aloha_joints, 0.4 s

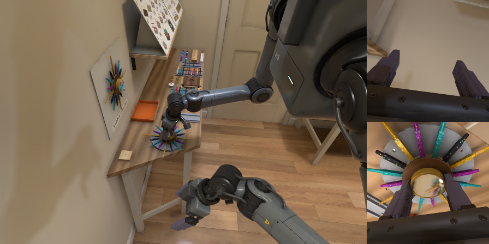R joints -5 8 -13 95 -1 -79 37, 430 -225 45, 18 -8 -98, 38 92 0, 57. L joints -18 46 -44 130 31 -63 31, 330 210 156, 56 0 -83, 0 100 0, 94. Torso joints 669. Base. Camera 305 520 794, 5 -74 -67, -100 -9 3
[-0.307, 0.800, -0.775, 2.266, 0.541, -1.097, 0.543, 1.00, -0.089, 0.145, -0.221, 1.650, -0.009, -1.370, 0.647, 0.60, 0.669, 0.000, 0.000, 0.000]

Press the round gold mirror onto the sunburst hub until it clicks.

[-0.309, 0.802, -0.773, 2.268, 0.538, -1.097, 0.545, 1.00, -0.086, 0.145, -0.229, 1.620, -0.004, -1.343, 0.650, 0.50, 0.669, 0.000, 0.000, 0.000]
